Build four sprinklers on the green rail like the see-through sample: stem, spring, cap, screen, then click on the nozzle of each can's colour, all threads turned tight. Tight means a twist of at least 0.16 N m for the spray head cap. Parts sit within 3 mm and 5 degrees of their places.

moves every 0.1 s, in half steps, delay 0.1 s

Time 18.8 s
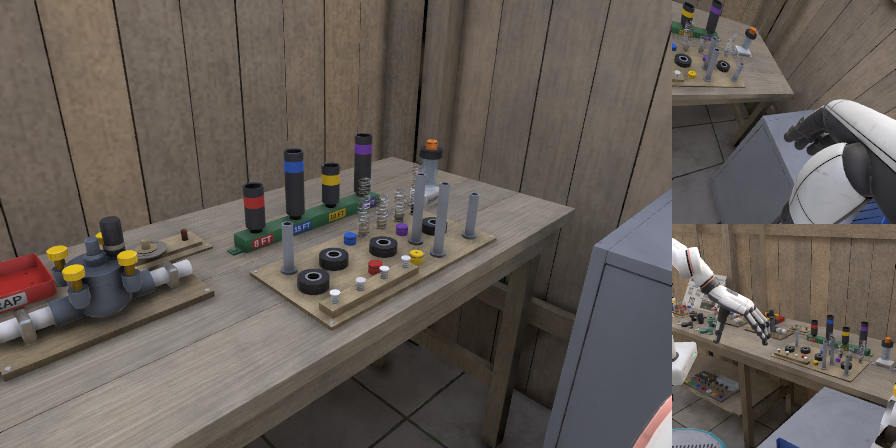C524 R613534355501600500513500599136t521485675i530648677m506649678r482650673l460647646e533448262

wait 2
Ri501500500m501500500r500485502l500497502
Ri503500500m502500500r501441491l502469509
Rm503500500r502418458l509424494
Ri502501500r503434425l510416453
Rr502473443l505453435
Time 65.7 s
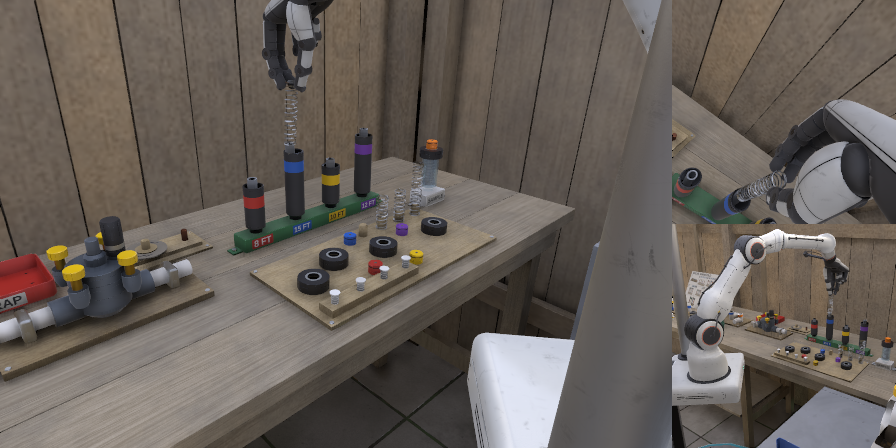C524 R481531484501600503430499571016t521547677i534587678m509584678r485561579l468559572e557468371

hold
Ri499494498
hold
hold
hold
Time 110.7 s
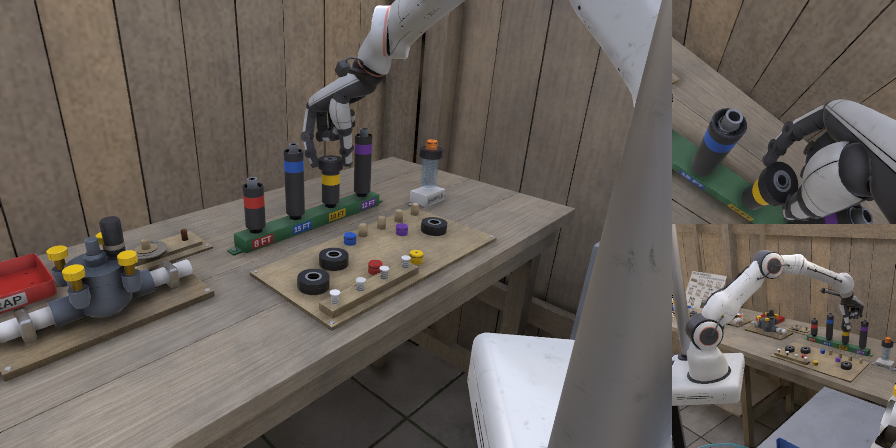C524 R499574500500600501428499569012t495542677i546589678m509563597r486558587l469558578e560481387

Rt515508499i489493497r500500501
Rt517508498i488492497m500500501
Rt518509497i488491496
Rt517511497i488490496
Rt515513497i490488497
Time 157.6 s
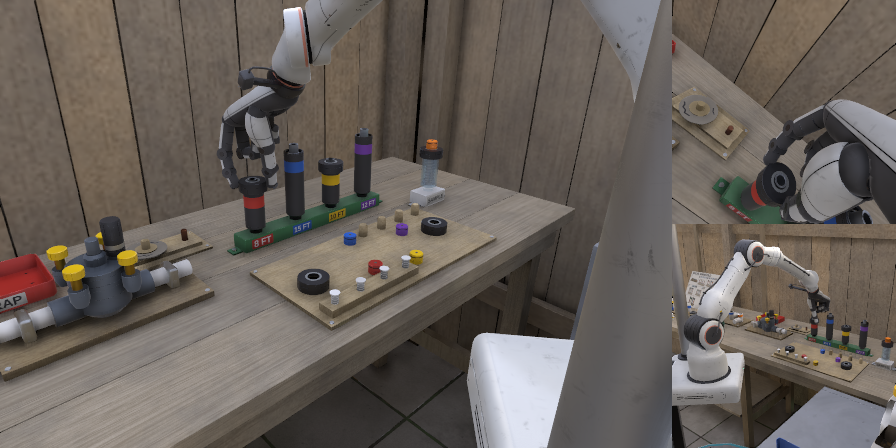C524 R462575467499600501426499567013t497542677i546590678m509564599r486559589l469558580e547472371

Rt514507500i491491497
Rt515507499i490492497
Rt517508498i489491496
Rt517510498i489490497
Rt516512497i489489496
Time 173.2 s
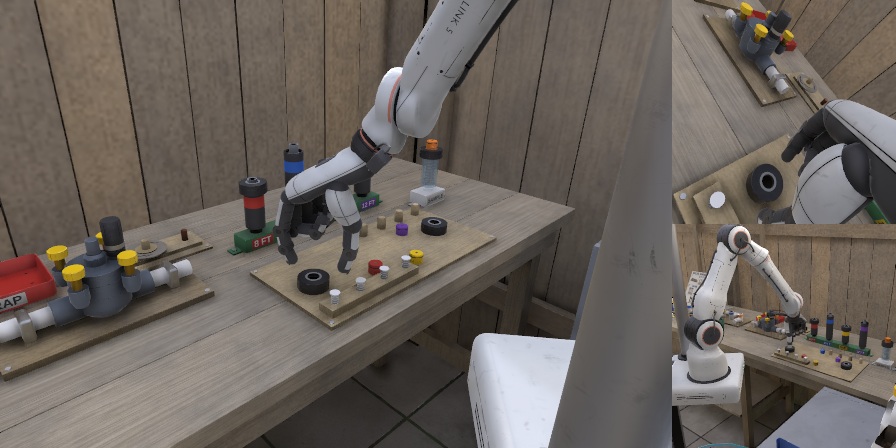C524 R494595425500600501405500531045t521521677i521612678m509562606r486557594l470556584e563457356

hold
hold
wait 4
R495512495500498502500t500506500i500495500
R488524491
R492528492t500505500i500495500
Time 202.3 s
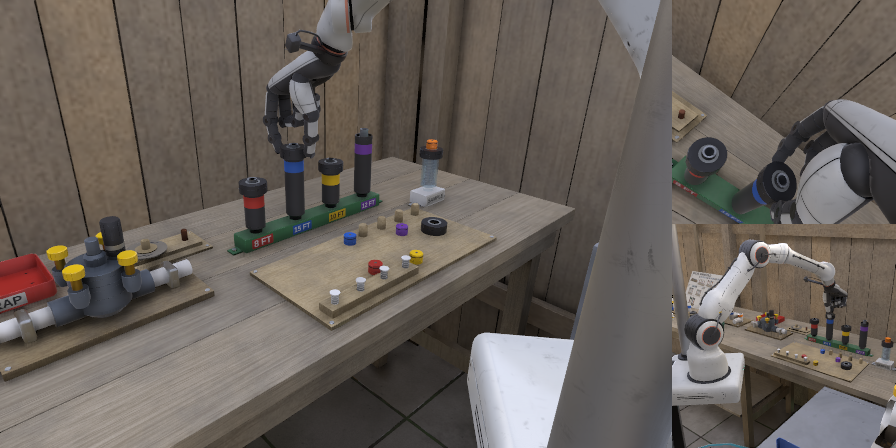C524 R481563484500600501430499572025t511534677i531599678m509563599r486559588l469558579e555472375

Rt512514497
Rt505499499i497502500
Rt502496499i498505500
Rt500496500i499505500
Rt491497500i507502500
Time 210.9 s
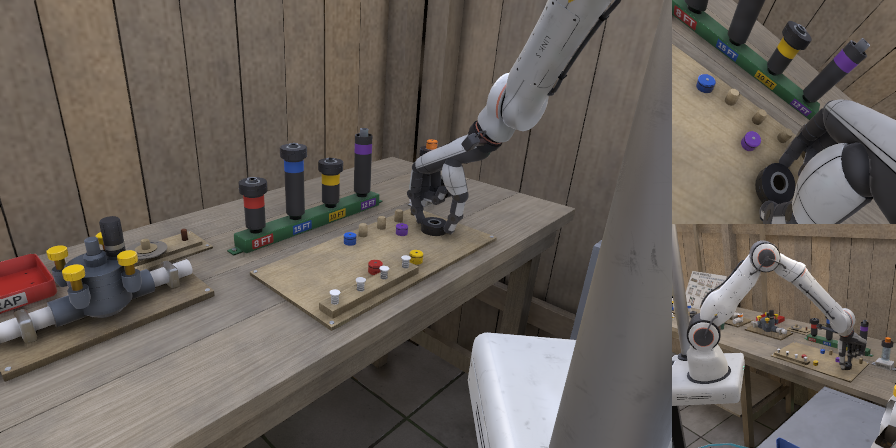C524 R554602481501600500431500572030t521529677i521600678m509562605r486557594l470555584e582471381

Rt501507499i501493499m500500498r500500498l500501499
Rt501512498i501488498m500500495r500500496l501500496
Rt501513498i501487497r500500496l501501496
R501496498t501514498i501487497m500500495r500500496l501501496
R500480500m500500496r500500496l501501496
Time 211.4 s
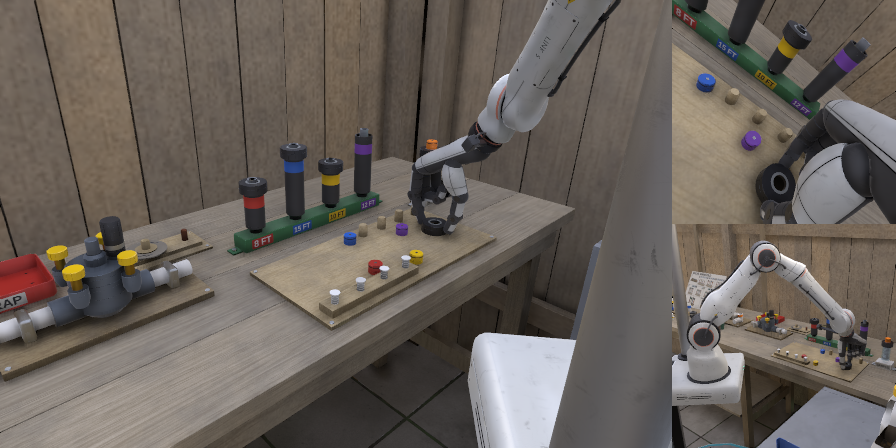C524 R554602481501600501431500572028t521530677i521598678m509562601r486557590l470556581e582471381

R499458502m500500496r500500496
R490432509m500500496r500501496l500501497
R481416517m500500496r499501496l500501497
R473408527498498500500m500500496r499501496l500501497
R467412534m500501496l500501497
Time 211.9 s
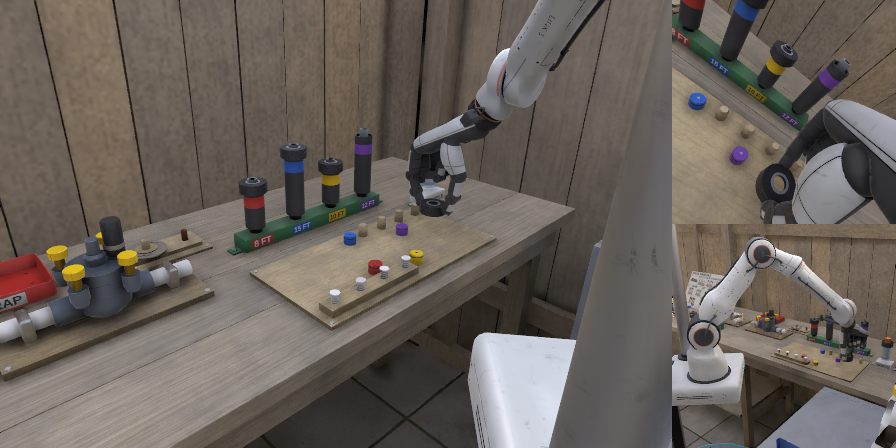C524 R551589483501600501431500572028t521530677i521598678m509562594r486557584l470558575e581467377

R460418540500498500500r500502498l500501498
R455418544500496500500m500502498r500502498
R453424546
R450430551500496502500r499502499
R447436554502496501500
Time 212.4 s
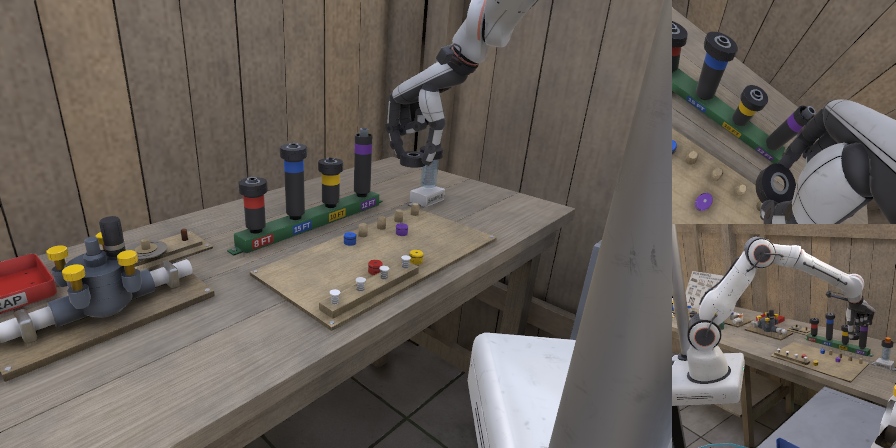C524 R540567494501600500429501570029t521530677i521598678m509564589r486559580l469559572e577468378

R443440556502496501500
R440444559
R440454561502496501500
R445474554
R452490548502498501500
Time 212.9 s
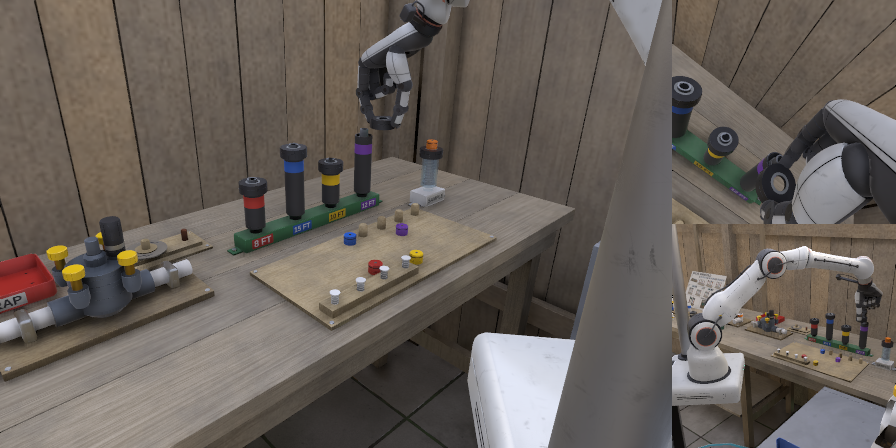C524 R523552512501600500426501567029t521530677i521598678m509564589r485561580l469559572e569485393

R470508530
R489516515
R499510504
R500500500
hold
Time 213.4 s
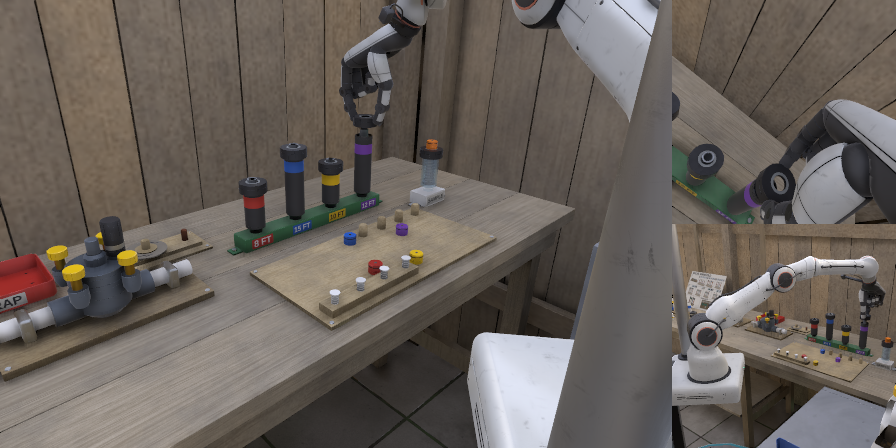C524 R517554518500600500426500567029t521530677i521598678m509564589r485561580l469559572e567493398

hold
hold
R501502498
R500506498
R500508498502500501500
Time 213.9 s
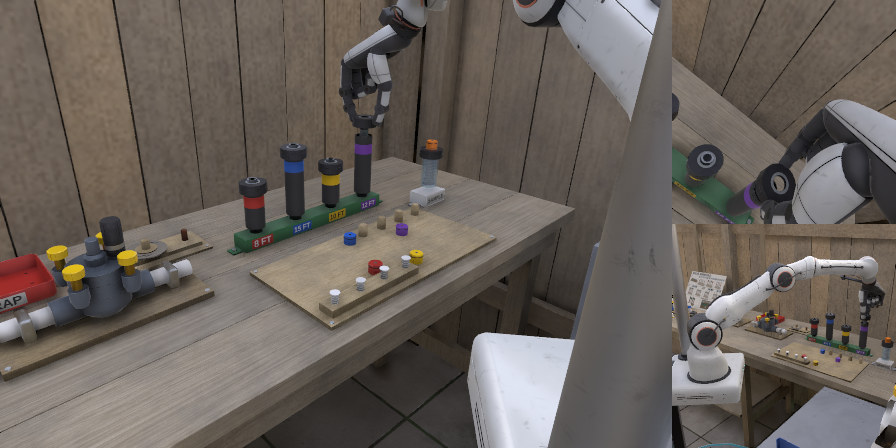C524 R517555518500600501426500567029t521530677i521598678m509564589r485561580l469559572e567493398

R500506498
R501506498
R501508498
R501508498
R501506498
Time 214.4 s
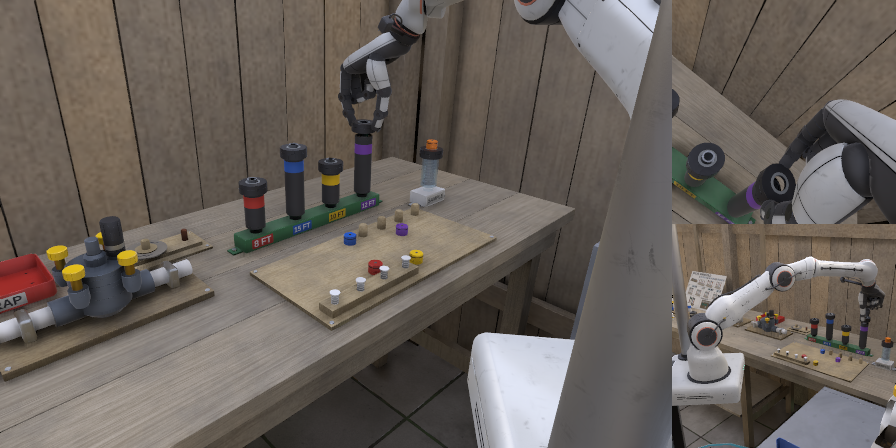C524 R517558518500600502426499567029t521530677i521598678m509564589r485561580l469559572e567492397

R501506498t500514497r500501499
R501508498
R503508497
R503508497
R501506498
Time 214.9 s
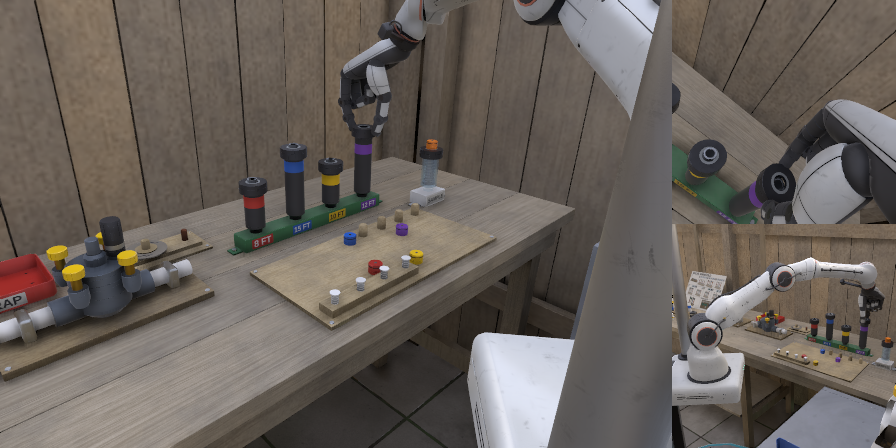C524 R517560518500600502426499567029t521530676i521598678m509564589r486561579l469559572e567493397

R501506498
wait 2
Rt501506499i501494499m500500502r500499501l500500501
Rt500496500i500504500m500500503r500499503l500499502
Rt497496500i502504500m500499504r500499503l501499503
Rt489498500i511502500m500499503r500500503l501499503
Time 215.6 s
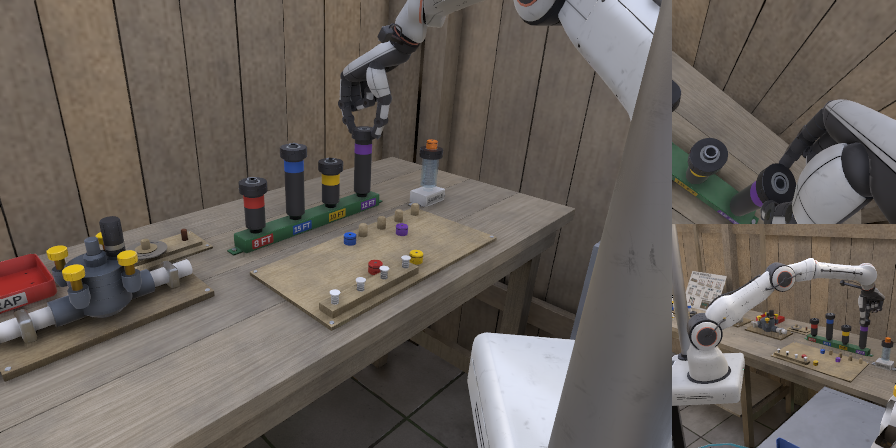C524 R517561518500600502426499567032t521528676i521601678m509564592r486560582l469558574e567493397

R501498498t480504500i519496500m500500503r500500503l501500503
Rt478509500i521491500
Rt485511500i514490500m500500502r500500502
Rt497512500i504490499m500500502l501500501
Rt506513500i495487498r500499501
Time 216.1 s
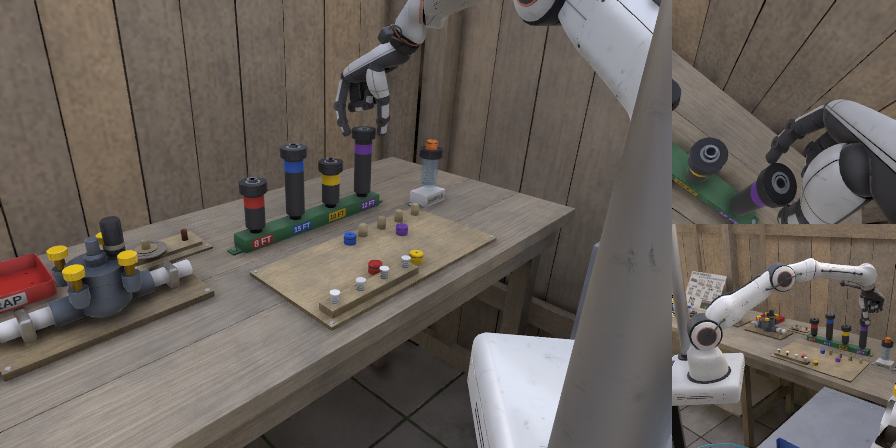C524 R517562518500600502426499567020t494536676i547592678m509563596r486560586l469558577e567493397

Rt510514500i492486497m500500501l500499501
Rt512509500i493489497m500500501r500500501
Rt513509500i493490497r500500501
Rt514508499i491491496m500500501l501500501
Rt515508499i490491496
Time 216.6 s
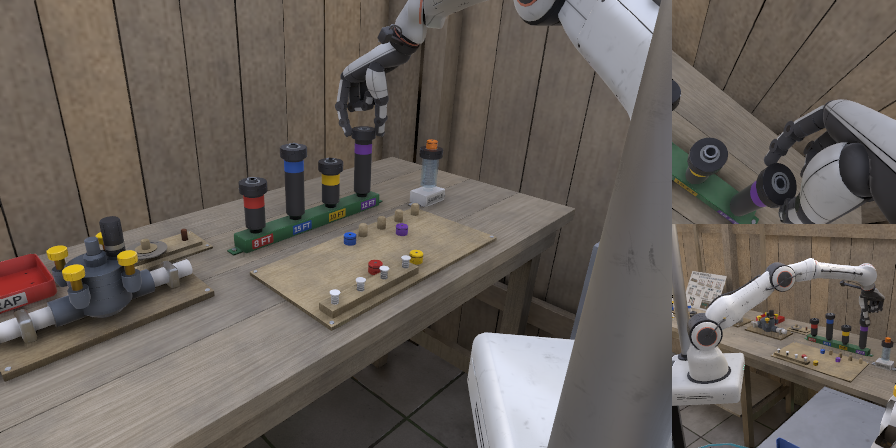C524 R517562518500600502426499567017t498538677i544590678m509563597r486559587l469557579e567493397

Rt516509498i488491496
Rt517510498i489490497
Rt516512497i489489496
Rt514513497i491487497m500500501
Rt512514497i494486497
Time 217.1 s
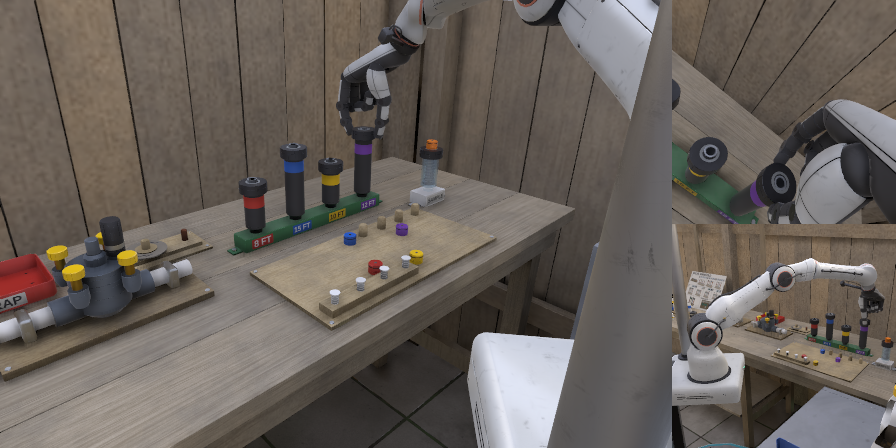C524 R517562518500600502426499567028t515531677i526598678m509563598r486559587l470557579e567493397

Rt504499500i497501500
Rt501496500i499504500
Rt499496500i501504500r500500501
Rt493498500i507502500
Rt484502500i516497500
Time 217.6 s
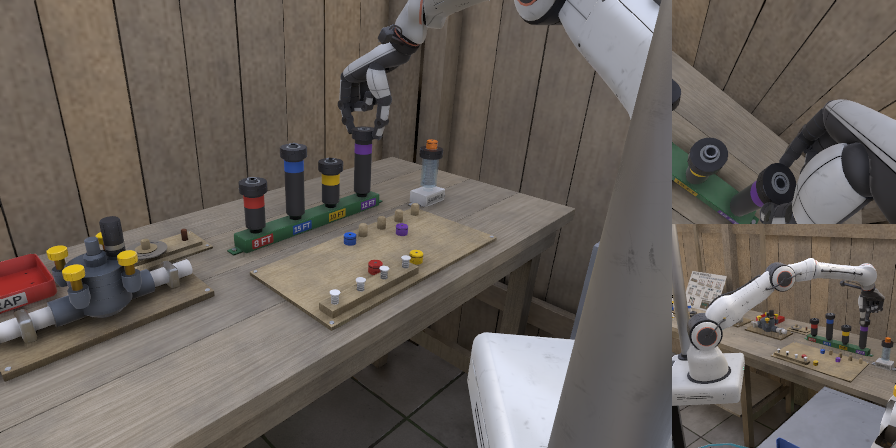C524 R517562518500600502426499567034t520527677i521602678m509563599r486559588l470557579e567492397

Rt477508500i521492500
Rt480511499i518490499
Rt492512499i508490499
Rt503513500i498488499
Rt510514500i493486498
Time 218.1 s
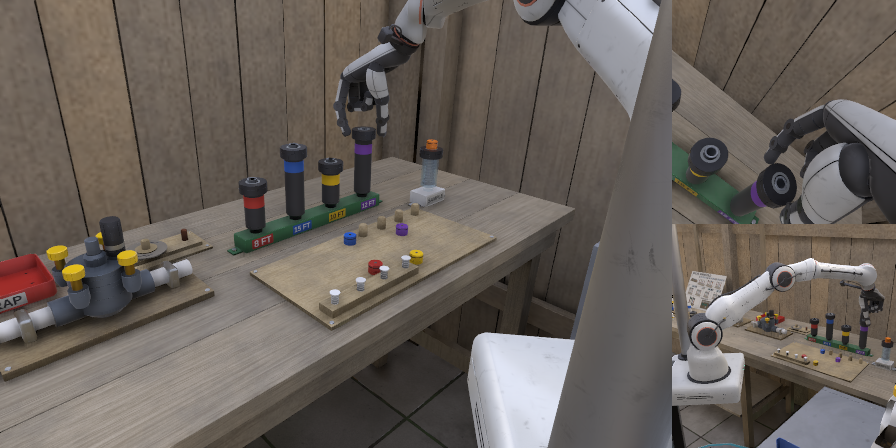C524 R517562518500600502426499567016t495539676i547590678m509563599r486559588l470557579e567493397

R501498498t512510500i493489497
Rt512509500i492490497
Rt513508500i491491497
Rt514508499i490491496
Rt516509498i490491496
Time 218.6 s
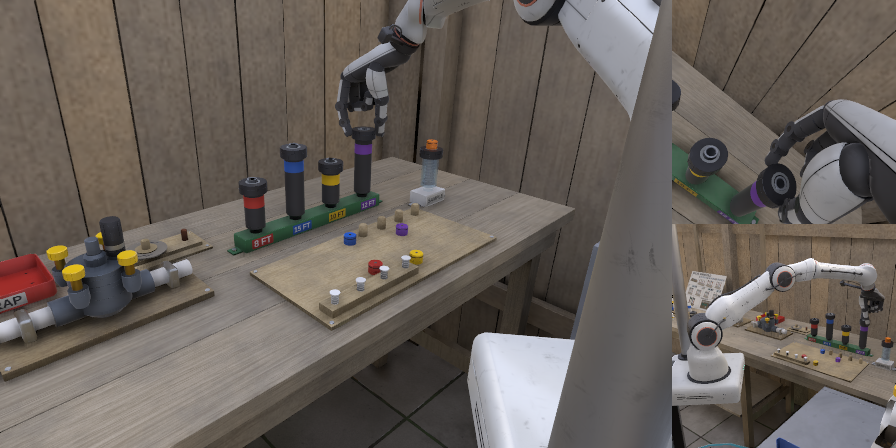C524 R517562518500600502426499567019t499537677i541591679m509563599r486559588l470557579e567493397

Rt517510498i489491496
Rt517511498i489490497
Rt516513497i490488496
Rt514515497i493487497
Rt506500500i495500500
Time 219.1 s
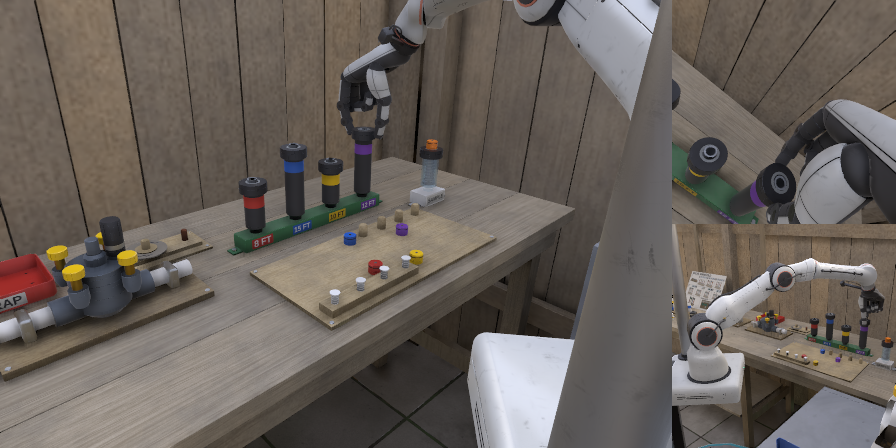C524 R517562518500600502426499567029t516530677i524598678m509563599r486559588l470557579e567493397

Rt503498500i499502500
Rt501496500i500504500
Rt497498499i504503499
R501498498t487501500i512500500
Rt479506500i520494500
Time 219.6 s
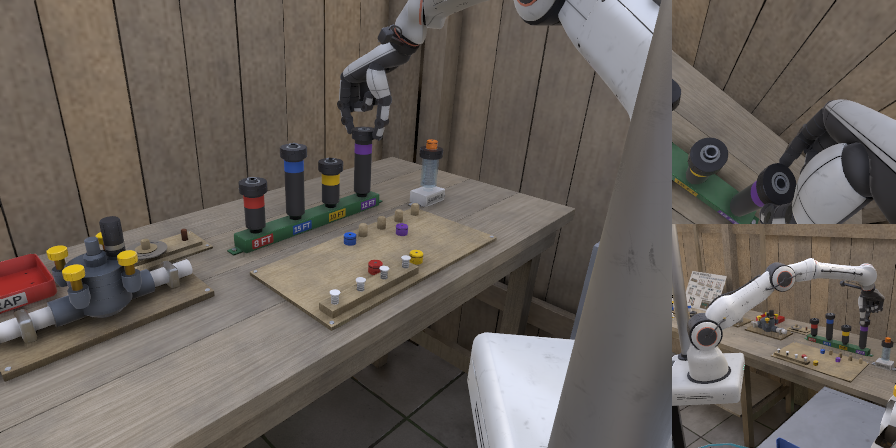C524 R517562518500600502426499567035t520526677i522603678m509563599r486559588l470557579e567493397

Rt478510500i520490500
Rt487511500i512489500
Rt499512500i502489499
Rt508514499i494487497
Rt510514499i492487497
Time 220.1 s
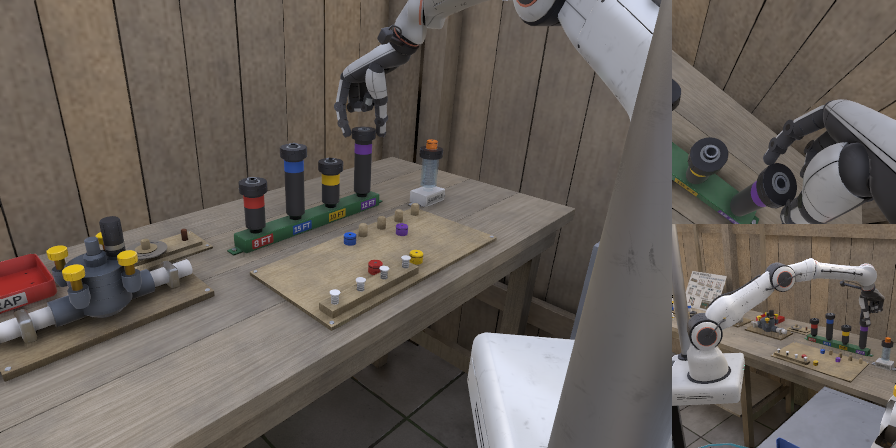C524 R517562518500600502426499567016t494539677i546589678m509563599r486559588l470557579e567493397

Rt512509500i493490497
Rt513508500i493491497
Rt514507500i491492497
Rt515508499i490492497
Rt516509498i489491496
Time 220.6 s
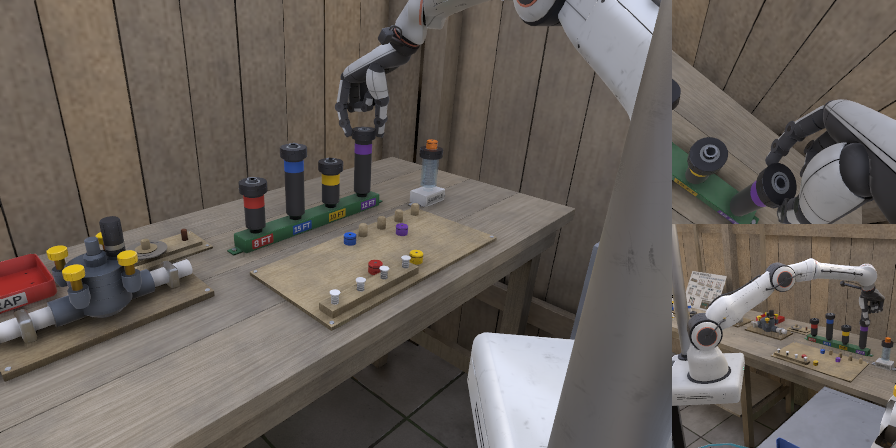C524 R517562518500600502426499567019t500537677i541591678m509563599r486559588l470557579e567493397

Rt517510497i489490496
Rt516512497i490489496
Rt514514497i492488497
Rt511515497i495487497
Rt504499499i497502500
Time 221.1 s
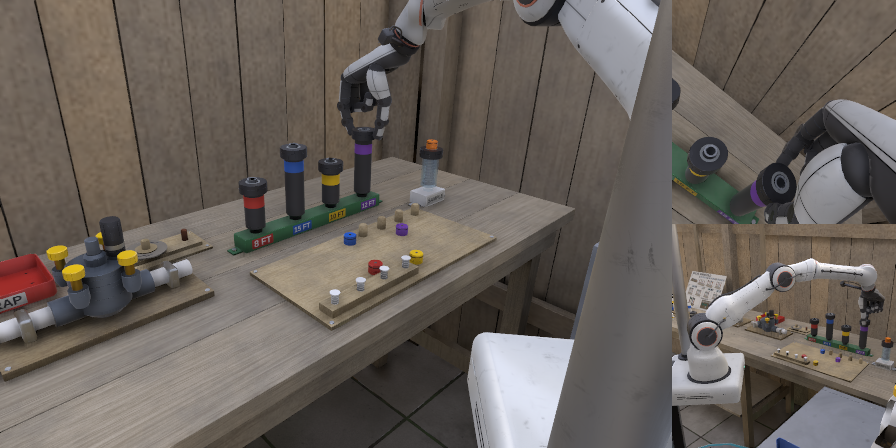C524 R517562518500600502426499567029t517530677i524598678m509563599r486559588l470557579e567493397

Rt501497499i499505500
Rt499497500i501504500
Rt491499500i508502500
Rt482504500i518496500
Rt478509500i522491500
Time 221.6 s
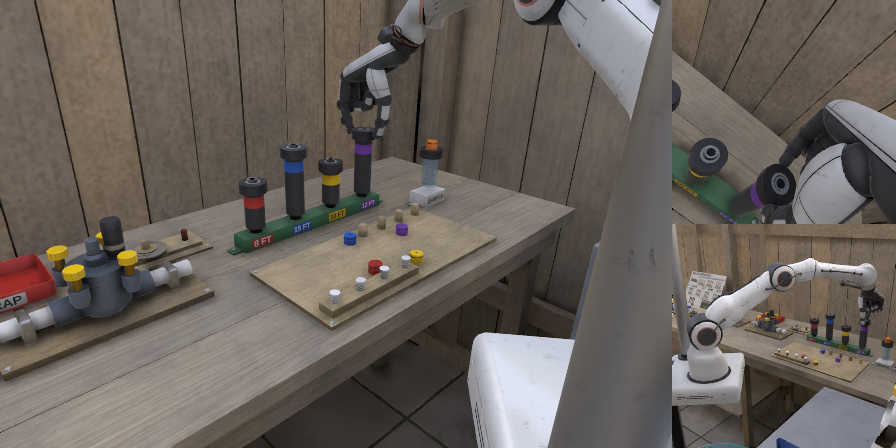C524 R517562518500600502426499567035t514526676i527602678m509563599r486559588l470557579e567493397

Rt483511500i516489500
Rt494511500i505490499
Rt504513500i496488498
Rt510514500i493487497
Rt512510500
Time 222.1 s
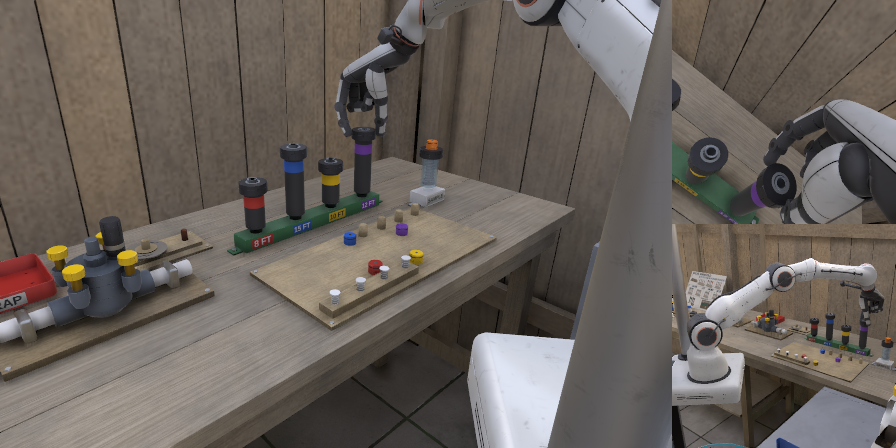C524 R517562518500600502426499567015t495539677i545589678m509563599r486559588l470557579e567493397

Rt512509500i493490497
R501498498t513508500i491491497
Rt514508499i490492497
Rt516508498i489492496
Rt517510497i489491496
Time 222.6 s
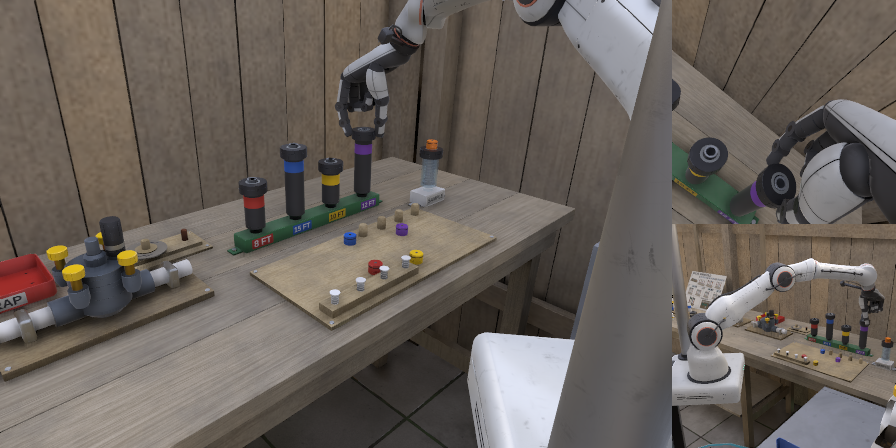C524 R517562518500600502426499567021t503535677i538593678m509563599r486559588l470557579e567493397

Rt516511497i489490496
Rt515513497i491488497
Rt512514497i493487497
Rt505500500i496501500
Rt502497500i499504500
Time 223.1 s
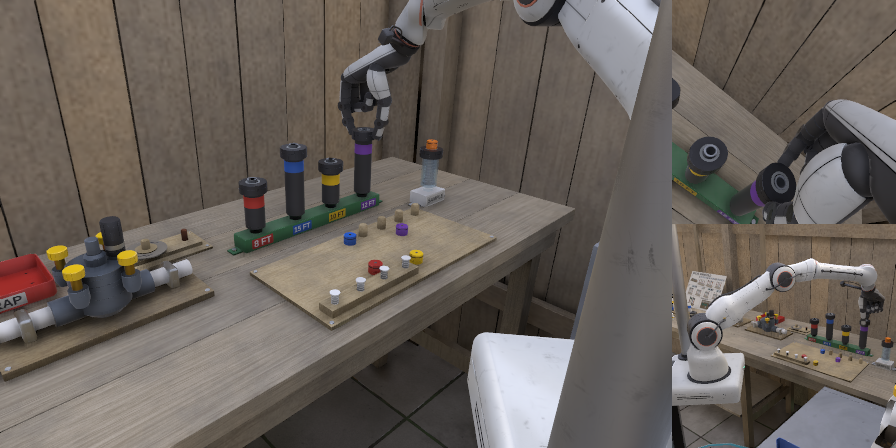C524 R517562518500600502426499567029t519530677i522598678m509563599r486559588l470557579e567493397

Rt500496500i500505500
Rt495498500i505503500
Rt485501500i514499500
Rt478507500i521493500
Rt479511500i520489500
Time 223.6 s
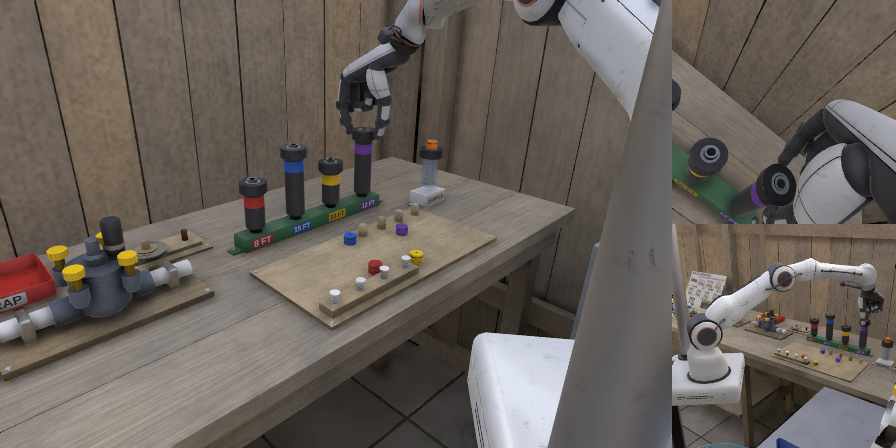C524 R517562518500600502426499567035t514526677i528602678m509563599r486559588l470557579e567493397

Rt489511500i510489500
Rt501513499i499489498
Rt509514499i493487497
Rt510514499i492487497
Rt513509500i493489497
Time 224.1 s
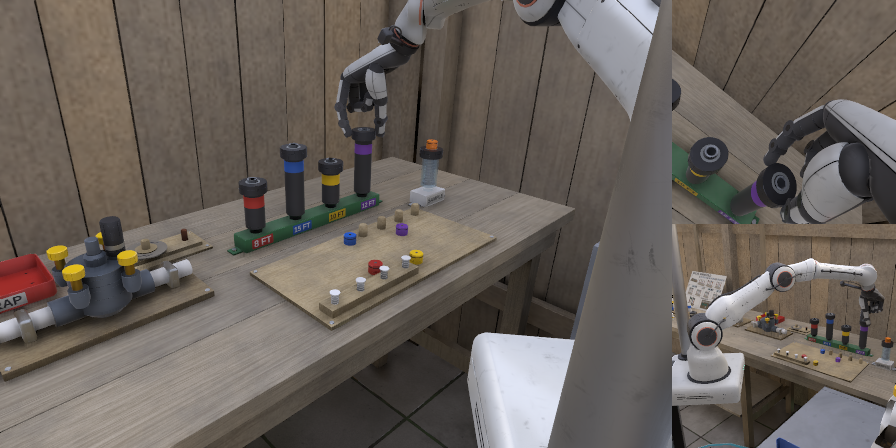C524 R517562518500600502426499567014t495540676i545589678m509563599r486559588l470557579e567493397

Rt514508500i492490497
R501498498t515508499i491491496
Rt515509498i489491496
Rt516509498i488491496
Rt517511498i489490497
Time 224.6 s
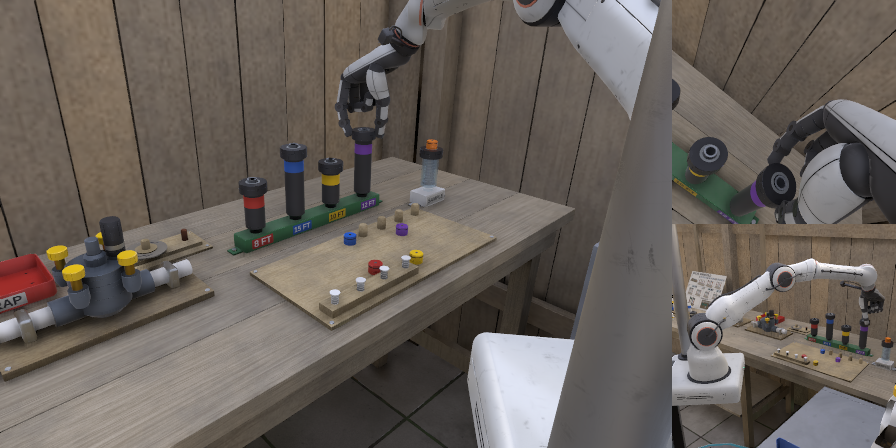C524 R517562518499600502426498567022t503535677i538594678m509563599r486559588l470557579e567493397

Rt516513498i491488497
Rt513514497i493487497
Rt510515497i496487497
Rt502498499i497502500
Rt500496499i499505500
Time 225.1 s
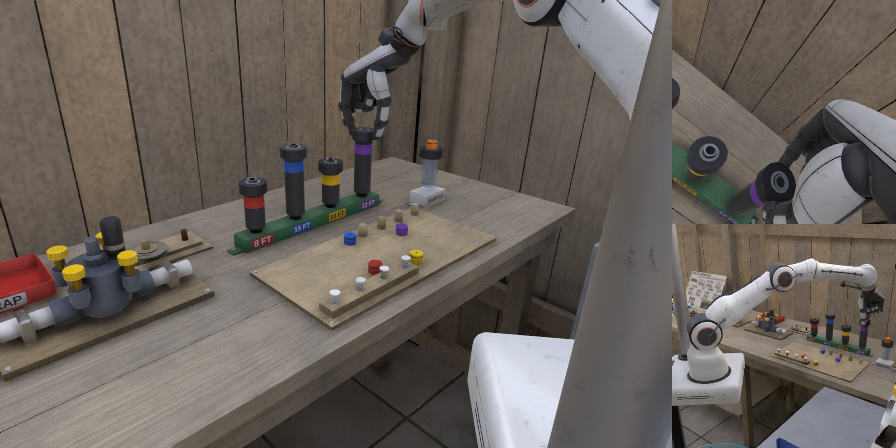C524 R517562518500600502426499567029t520530677i522598678m509563599r486559588l470557579e567493397

Rt497496500i502504500
Rt490499500i511501500
Rt481505500i519495500
Rt478510500i521491500
Rt485511500i514490500
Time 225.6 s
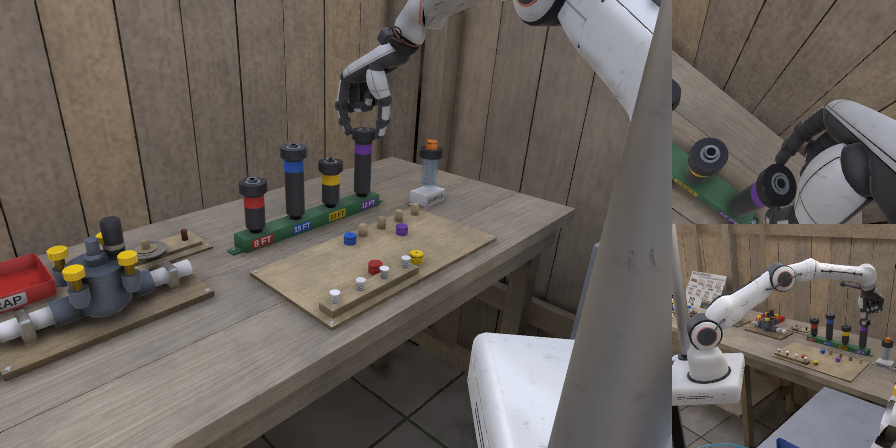C524 R517562518500600502426499567033t509527677i533601678m509563599r486559588l470557579e567493397

Rt496512500i503490499
Rt506514500i495487498
Rt510514499i493486496
Rt512510500i493489497
Rt513508500i493490497
